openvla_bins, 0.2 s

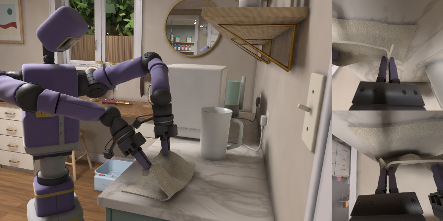R -58 158 796, 61 79 -7, 34 -18 92, 5. L 1 136 901, 9 99 14, 44 -17 88, 5. Camera 1280, 4 -98 -21

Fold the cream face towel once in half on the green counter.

116 135 134 137 133 150 23 116 136 136 131 127 135 26
